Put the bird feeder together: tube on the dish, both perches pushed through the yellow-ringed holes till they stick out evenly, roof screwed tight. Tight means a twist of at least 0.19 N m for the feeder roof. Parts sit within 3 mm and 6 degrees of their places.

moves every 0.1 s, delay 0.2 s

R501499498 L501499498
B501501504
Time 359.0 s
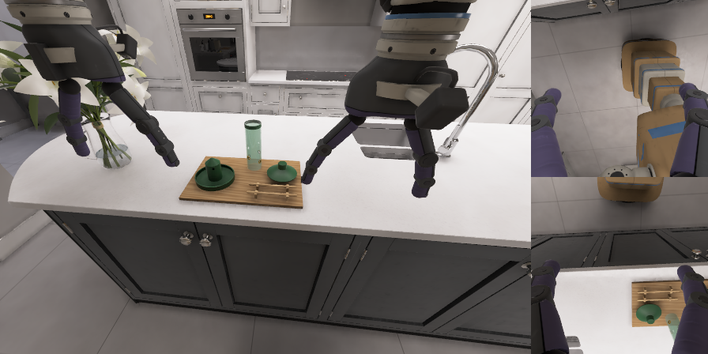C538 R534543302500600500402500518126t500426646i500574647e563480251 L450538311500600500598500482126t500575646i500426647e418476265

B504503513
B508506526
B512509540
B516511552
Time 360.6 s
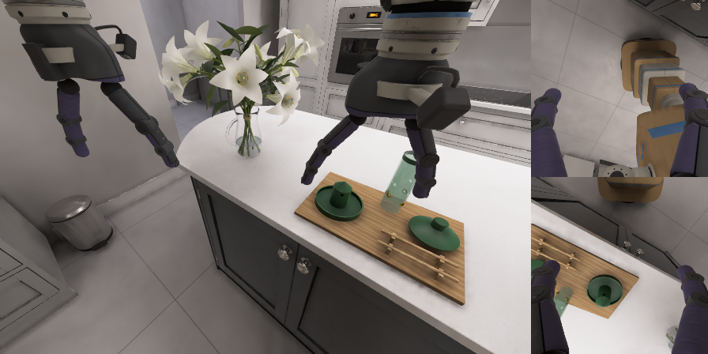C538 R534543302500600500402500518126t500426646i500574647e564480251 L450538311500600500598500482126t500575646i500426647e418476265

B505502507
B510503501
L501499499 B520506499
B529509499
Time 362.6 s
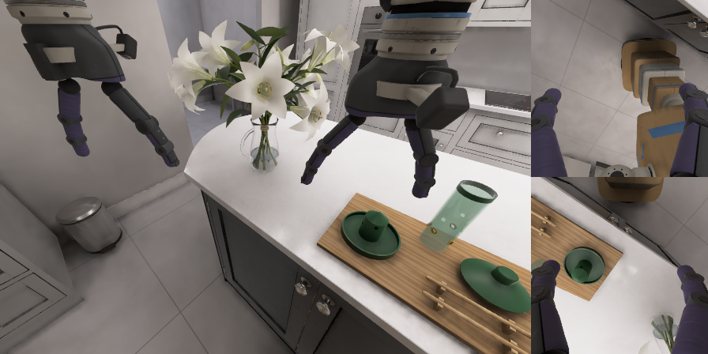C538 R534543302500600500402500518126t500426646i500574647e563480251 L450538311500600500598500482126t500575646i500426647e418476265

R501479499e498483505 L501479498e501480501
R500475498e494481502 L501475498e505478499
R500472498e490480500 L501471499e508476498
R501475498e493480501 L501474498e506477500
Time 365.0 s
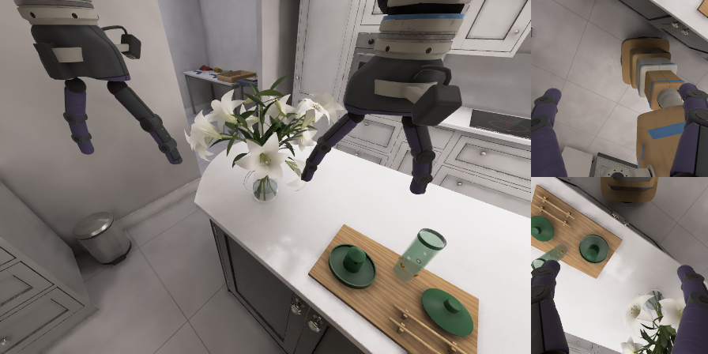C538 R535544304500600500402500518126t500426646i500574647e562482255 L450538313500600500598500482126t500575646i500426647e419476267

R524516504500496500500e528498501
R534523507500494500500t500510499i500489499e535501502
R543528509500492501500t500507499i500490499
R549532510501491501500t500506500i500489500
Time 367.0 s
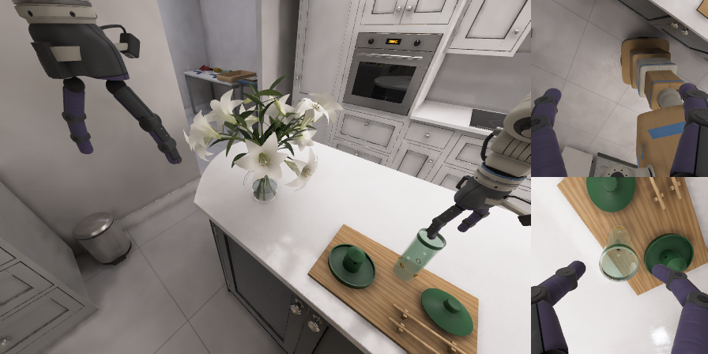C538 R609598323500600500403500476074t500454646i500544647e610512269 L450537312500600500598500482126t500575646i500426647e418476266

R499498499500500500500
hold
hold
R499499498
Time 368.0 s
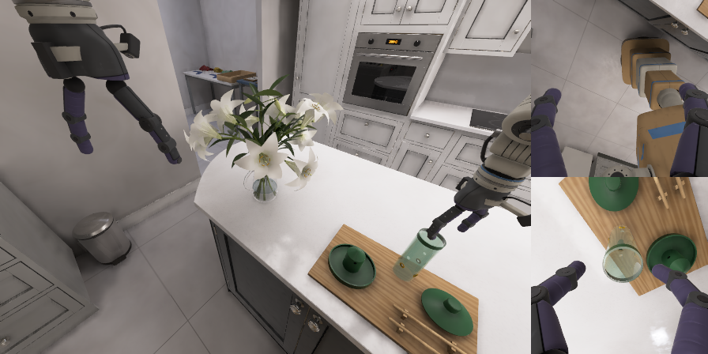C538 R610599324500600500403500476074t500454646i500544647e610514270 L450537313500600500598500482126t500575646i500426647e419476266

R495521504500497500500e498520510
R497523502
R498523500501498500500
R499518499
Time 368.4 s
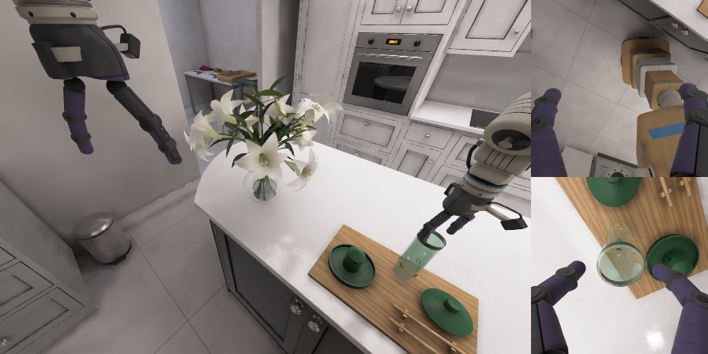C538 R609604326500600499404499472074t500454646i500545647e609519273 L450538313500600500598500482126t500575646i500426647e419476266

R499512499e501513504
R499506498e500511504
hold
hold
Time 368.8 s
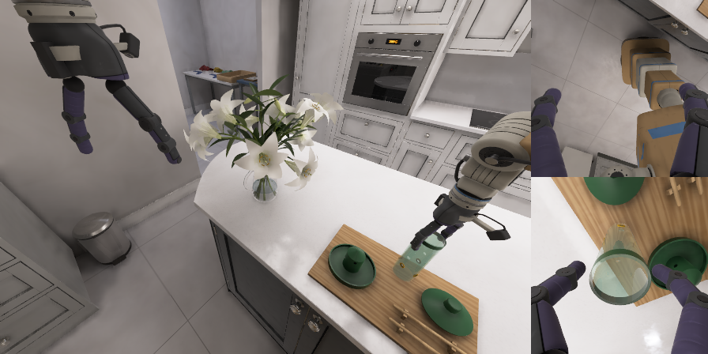C538 R608614326500600500405500470074t500454646i500545647e610525274 L450537312500600500598500482126t500575646i500426647e418476266

hold
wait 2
R499497498
hold
R499497498
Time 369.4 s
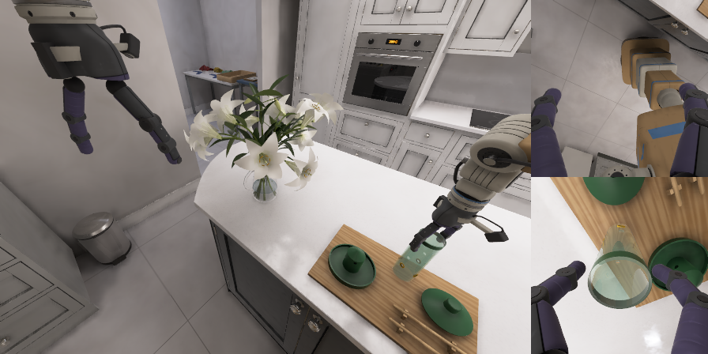C538 R608614326500600500405500470074t500454646i500545647e611526274 L450537312500600500598500482126t500575646i500426647e419476266

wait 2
R499499498t500502500i500496500
Rt500511500i500488500
Rt500511500i500488500
Rt500511500i500490500
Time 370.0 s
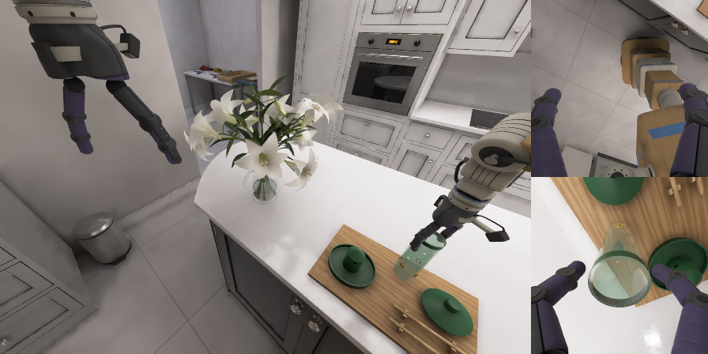C538 R608614326500600500405500470073t500454646i500544647e611526274 L450537313500600500598500482126t500575646i500426647e419476266

Rt500505500
Rt500508499i500488498
Rt500518495i500472492
Rt500528490i500458483
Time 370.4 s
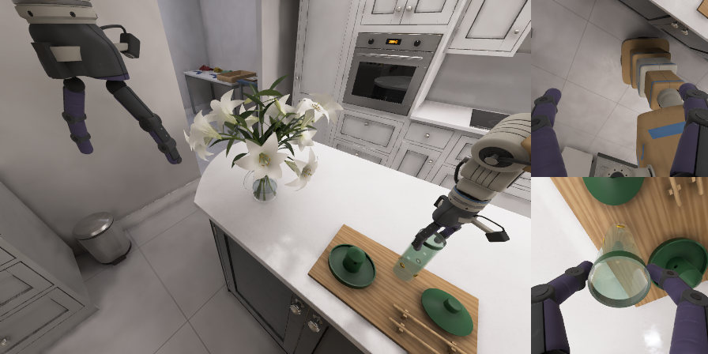C538 R608614326500600500405500470054t500464647i500535647e611526274 L450537312500600500598500482126t500575646i500426647e419476266

Rt500526492i500462486
R499494498i500463487
R499489498t500523493i500465488
R496479499500498500500t500522494i500466489
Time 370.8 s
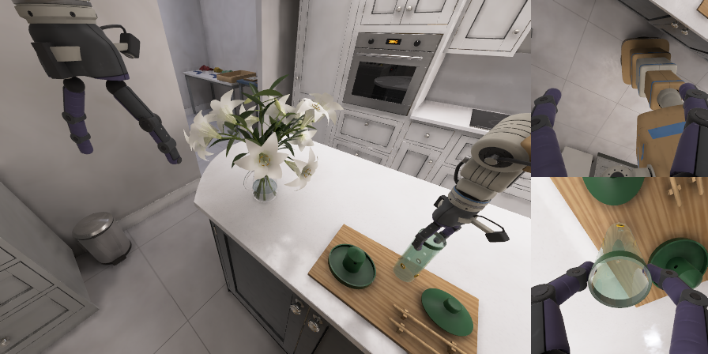C538 R608614326500600500405500470050t500467646i500534646e611526274 L450537312500600500598500482126t500575646i500426647e418476266

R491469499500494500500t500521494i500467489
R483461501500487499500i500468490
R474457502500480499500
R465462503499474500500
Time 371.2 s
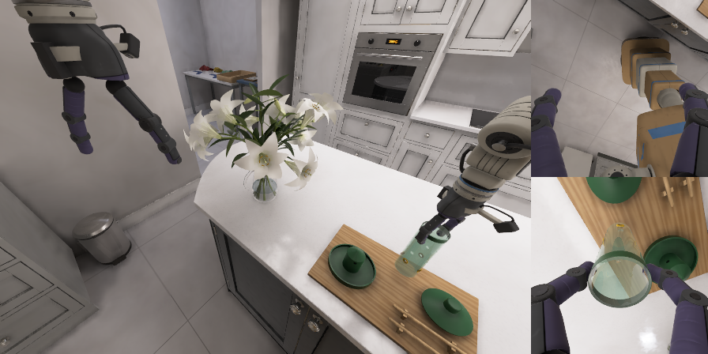C538 R606605326500600501407500464051t500466646i500534646e610521273 L450537312500600500598500482126t500575646i500426647e418476266

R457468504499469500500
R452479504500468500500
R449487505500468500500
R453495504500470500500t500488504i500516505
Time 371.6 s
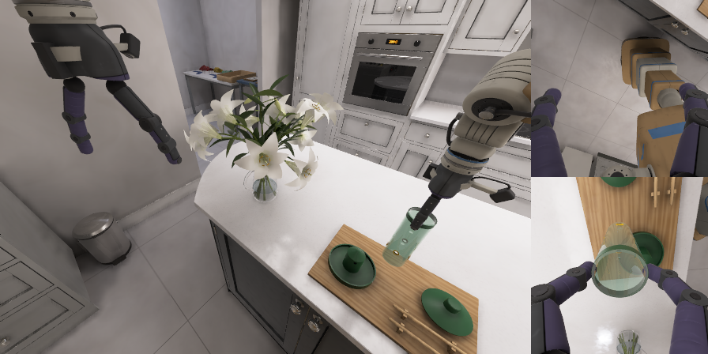C538 R591591328500600500427500431035t500473644i500525645e601512274 L450537313500600500598500482126t500575646i500426647e419476266

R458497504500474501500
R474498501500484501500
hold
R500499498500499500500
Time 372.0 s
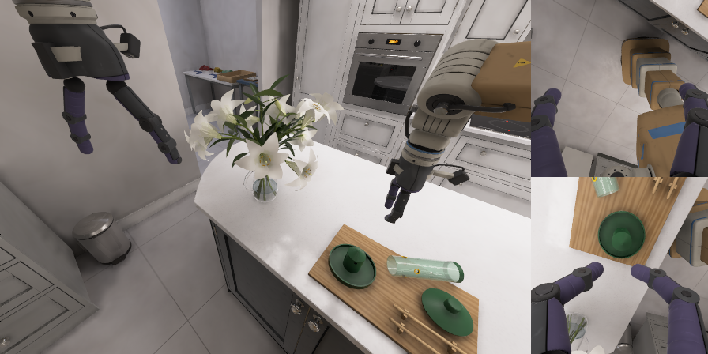C538 R573589331500600500460500408036t500472646i500524646e589508277 L450538313500600500598500482126t500575646i500426647e419476266

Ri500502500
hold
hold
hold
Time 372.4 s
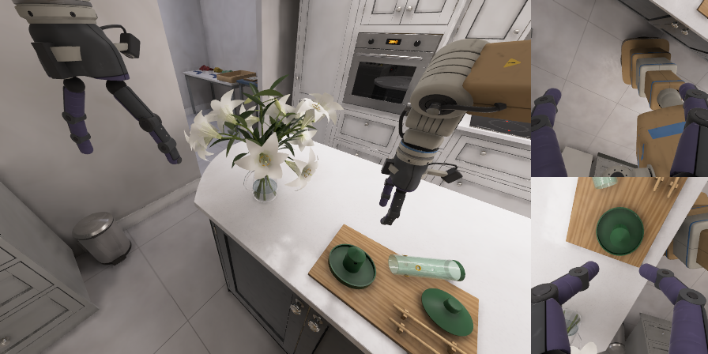C538 R572589331500600500462500407044t500469646i500530646e587508278 L450537313500600500598500482126t500575646i500426647e419476266

hold
R505501497500499500500t500489500i500511500
R513504496500498499500t500484500i500515500
R526510495500496498500i500514500
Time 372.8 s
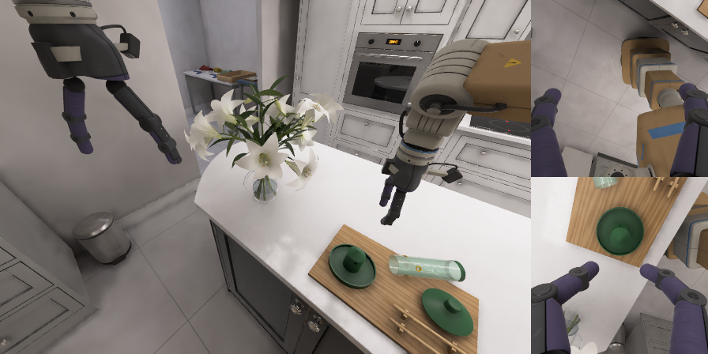C538 R572589331500600500462500407045t500469646i500531646e587508278 L450537313500600500598500482126t500575646i500426647e419476266

R537515494499495498500
R546518493499493498500
R553521493500492497500
R556523492500492497500e526517497
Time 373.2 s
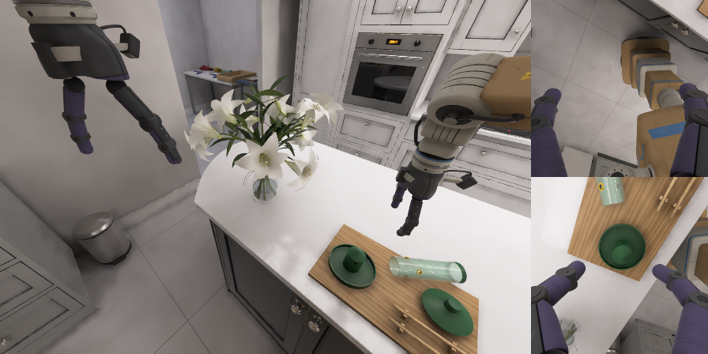C538 R584594329503600499468500405075t500454646i500545646e593510277 L450537313500600500598500482126t500575646i500426647e419476266

R556523492499492497500e524521497
R553523492499493497500e521524499
R549525493500494497500e519526499
R543529493500495497500e515526500
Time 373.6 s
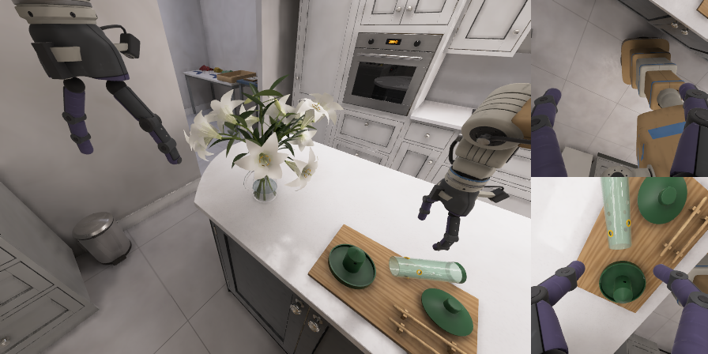C538 R606603327506600498479500402076t500453646i500546646e603516275 L450537313500600500598500482126t500575646i500426647e418476266

R537531494500496498500e512529501
R532532495500497498500e508531503
R530535495e507533503
R526531496501498499500e503531503
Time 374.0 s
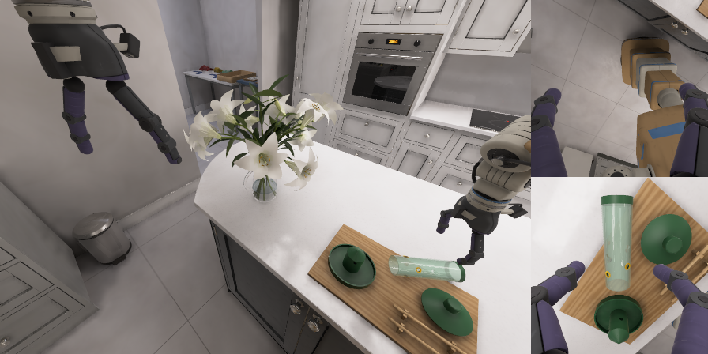C538 R624616325509600498486499401076t500453646i500546646e611526274 L450537312500600500598500482126t500575646i500426647e418476266

R523527496e500530504
R515518497501499499500e497522504
R509511497e497515504
R503504498
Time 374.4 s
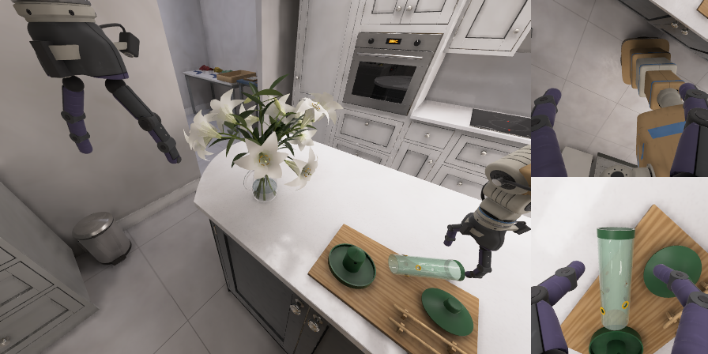C538 R635629324509600498488499401076t500453646i500546646e613539275 L450537312500600500598500482126t500575646i500426647e418476266

R500500498500500499500
hold
hold
hold
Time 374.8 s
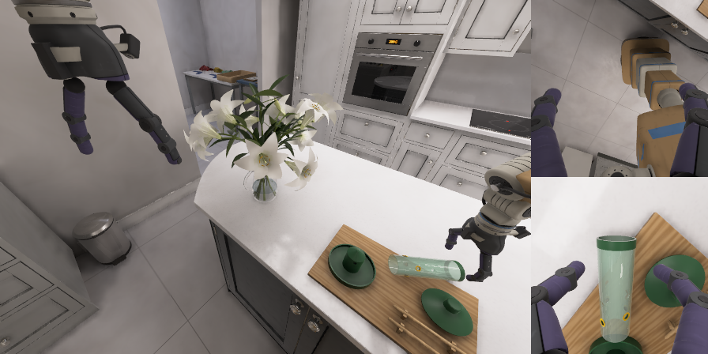C538 R637631324510599499488500401076t500453646i500546646e612542276 L450538312500600500598500482126t500575646i500426647e418476266

hold
R498498498
R497498497
hold
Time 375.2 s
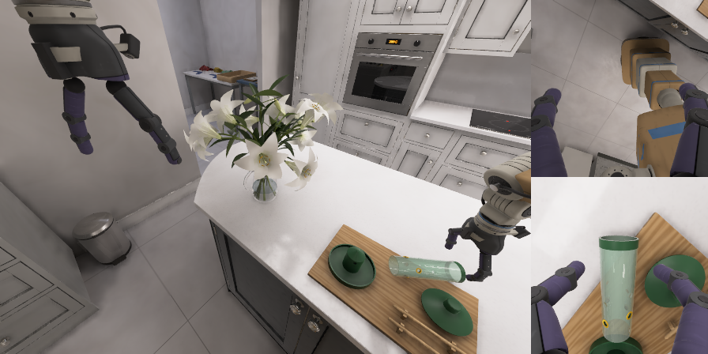C538 R637631324510599499488500401076t500453646i500546646e612542276 L450538312500600500598500482126t500575646i500426647e418476266

hold
hold
hold
hold
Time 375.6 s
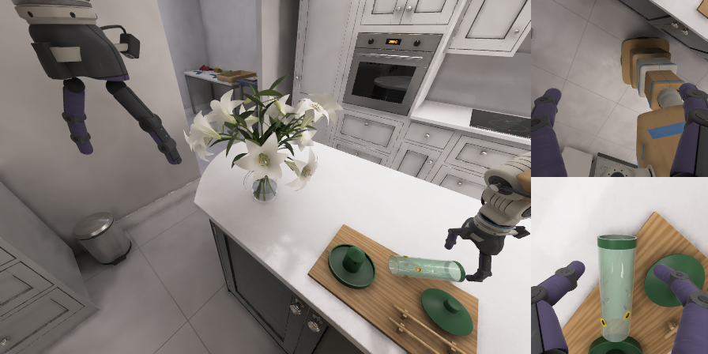C538 R636631324510599499488500401076t500453646i500546646e613542275 L450538312500600500598500482126t500575646i500426647e418476266

hold
hold
hold
hold
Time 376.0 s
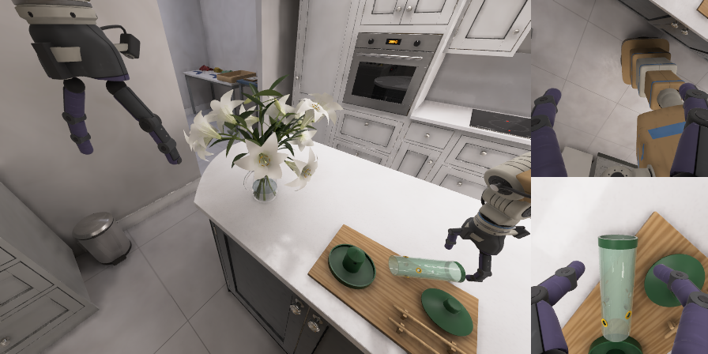C538 R636631324510599499488500401076t500453646i500546646e613542275 L450538312500600500598500482126t500575646i500426647e418476266

R499501499t500504500i500496500
R500505499500499501500t500507500i500490500
R500511499501499502500t500504500i500497500
R500516500501499502500t500508499i500488499
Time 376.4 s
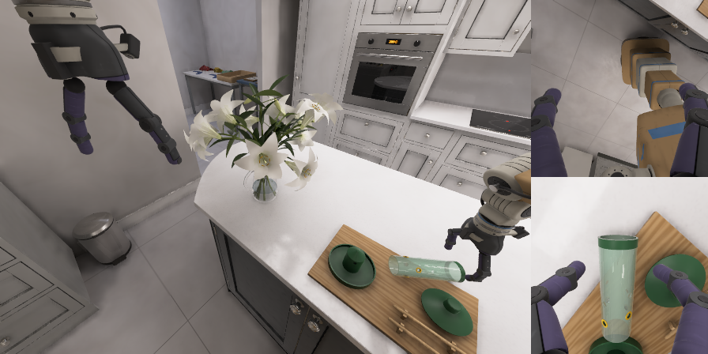C538 R636632324510599499488500401075t500454646i500545646e612543276 L450538312500600500598500482126t500575646i500426647e418476266

R501520499t500499500i500502500
R500521499500499501500
R500519498
R500516498
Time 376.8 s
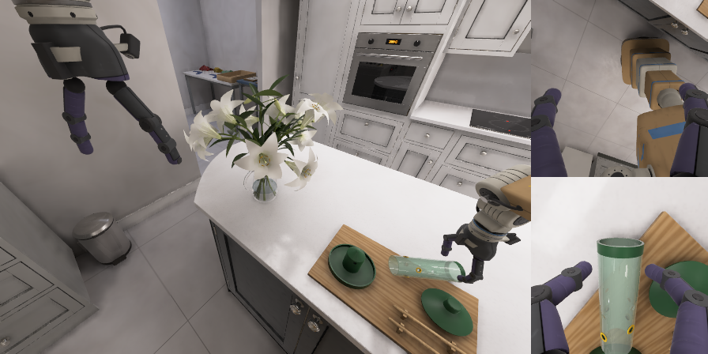C538 R637640324508600499489500401060t500460646i500537646e609549277 L450538312500600500598500482126t500575646i500426647e418476266

R500511498
R499505498
R498501498
hold
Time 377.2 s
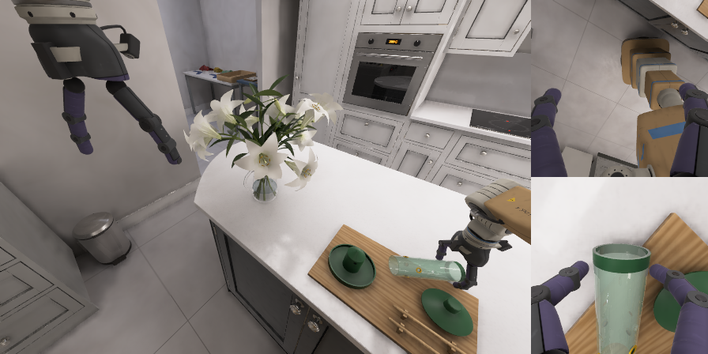C538 R638646325507600499490499401067t500458646i500541646e605556279 L450538312500600500598500482126t500575646i500426647e418476266

hold
R499498497
hold
Rt500506500i500494500
Rt500501500i500498500
Rt500505500i500492500
Rt500505500i500495500
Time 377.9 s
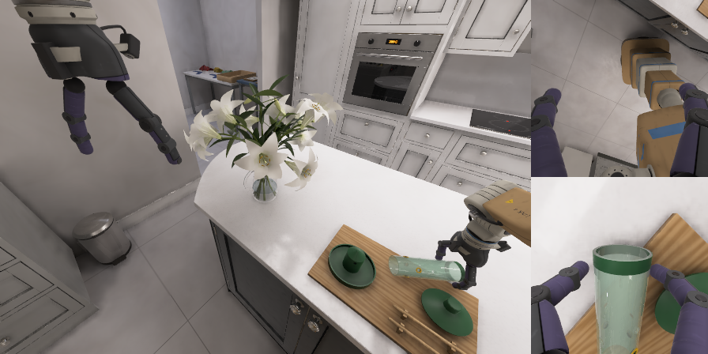C538 R638647325507600499490500401065t500459646i500541646e605557279 L450538312500600500598500482126t500575646i500426647e418476266

Rt500505500i500495500
Rt500501500i500499500
Rt500503499i500494499
Rt500505499i500490499
hold
Rt500506499
hold
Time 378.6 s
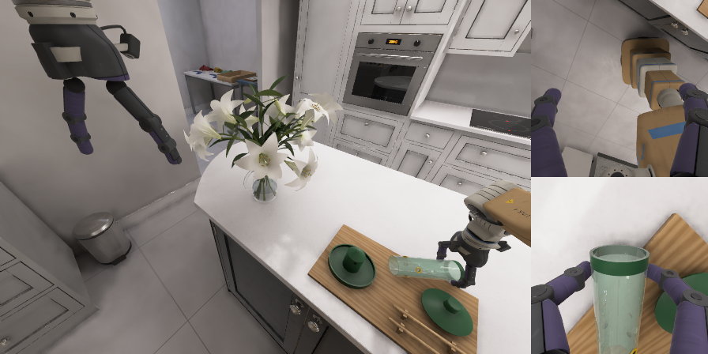C538 R638647325507600499490500401054t500464646i500535646e605557279 L450538312500600500598500482126t500575646i500426647e418476266

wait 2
R497495497
R496491497
R494484497500501501500
R492478498
R489473498500500501500
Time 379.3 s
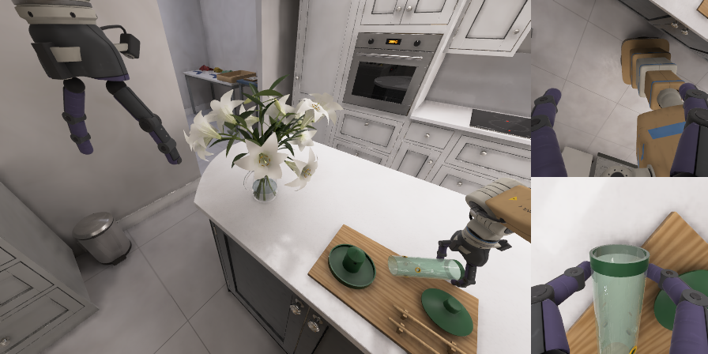C538 R637645325507600499490500400054t500464646i500534647e606556279 L450538312500600500598500482126t500575646i500426647e418476266

R486471498
R484470498500500501500
R482471498500500502500
R480473499
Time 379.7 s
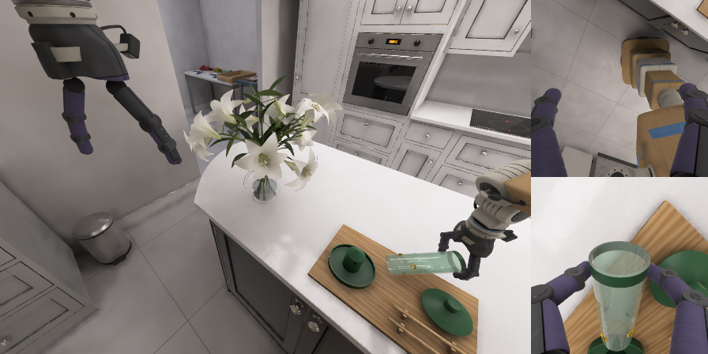C538 R634636325506600499490500401054t500464646i500534647e610547277 L450538312500600500598500482126t500575646i500426647e418476266

R477475500
R476477500500500501500
R475478499500500502500
R476478500
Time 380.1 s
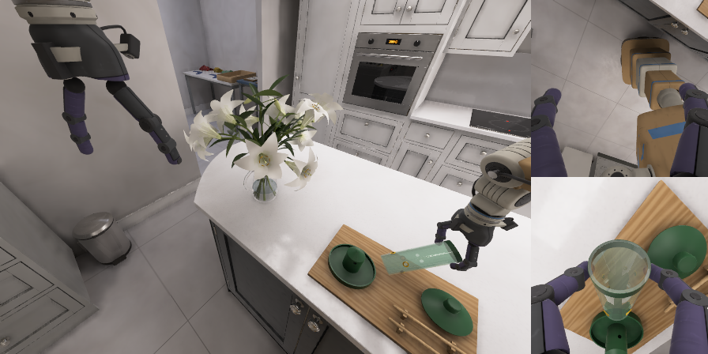C538 R625625326505600500490500401054t500464646i500534647e613538275 L450538312500600500598500482126t500575646i500426647e418476266

R478477500500500502500
R482477500500500503500e492485503
R486476499e492482502
R489478499500500502500e492485502
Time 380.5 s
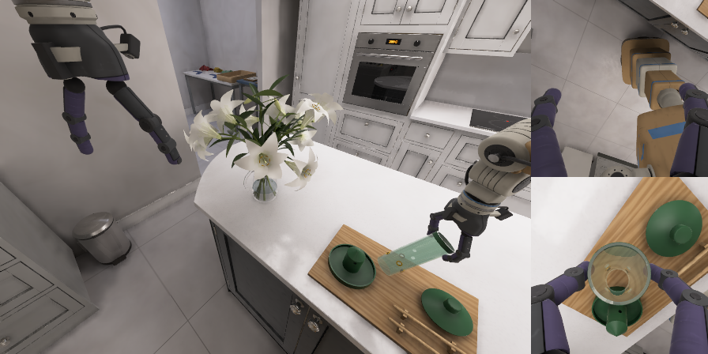C538 R617617327503600500490501401054t500464646i500534647e613532274 L450538312500600500598500482126t500575646i500426647e418476266

R491481499e492488502
R495487498
R497491498
hold
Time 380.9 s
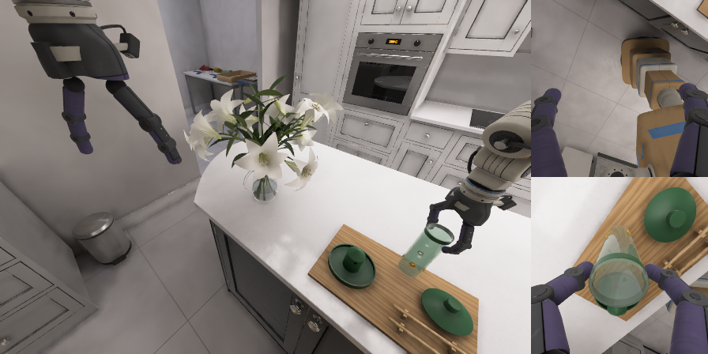C538 R612608327500600500490500401054t500464646i500534647e611525274 L450537312500600500598500482126t500575646i500426647e419476266

hold
hold
hold
hold
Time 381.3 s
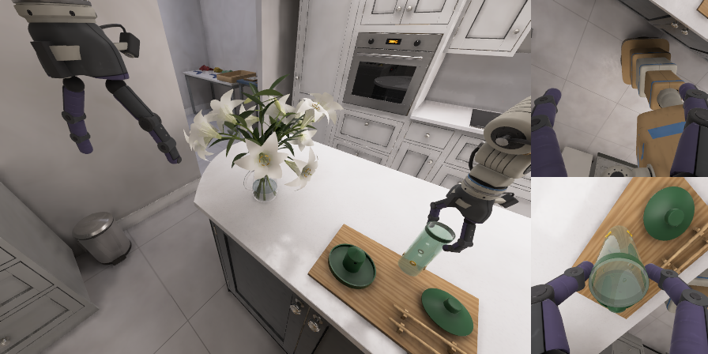C538 R612607327500600500490500401054t500464646i500534647e611524274 L450537312500600500598500482126t500575646i500426647e419476266

hold
R500499498
hold
hold
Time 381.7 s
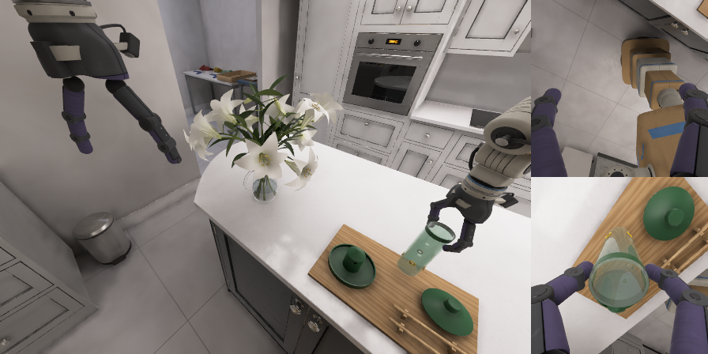C538 R612607327500600500490500401054t500464646i500534647e611524274 L450537312500600500598500482126t500575646i500426647e419476266

hold
R497494499500499500500t500510499i500486497
R494489499500497499500t500514498i500479495
R488482500500493498500t500514497
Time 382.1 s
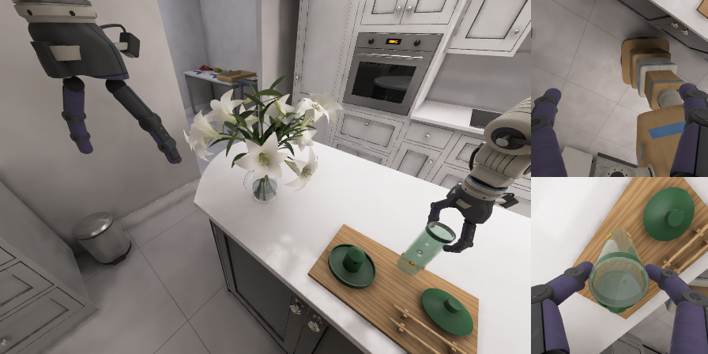C538 R612607327500600500490500401054t500464646i500534647e611524274 L450537312500600500598500482126t500575646i500426647e419476266

R481475500500489497500t500514497i500478494e485480502
R472470501500485497500e480477503
R465469502500483497500e475477504
R458473503500482496500e469477505
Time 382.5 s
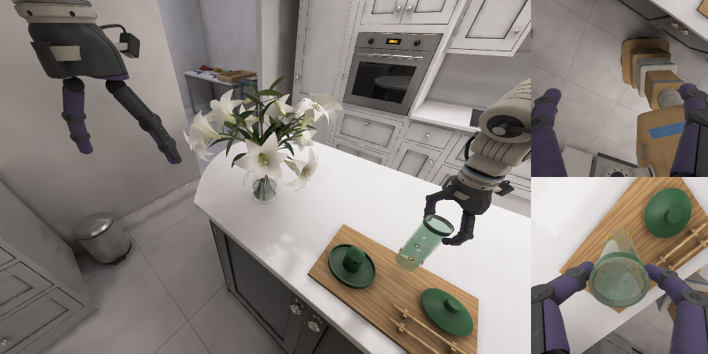C538 R607599328503600500502500400052t500465646i500534647e608519274 L450537312500600500598500482126t500575646i500426647e418476266

R454478503500483496500e467480506
R452485503500485497500e468488507
R452491504500486498500
R456495503500488498500
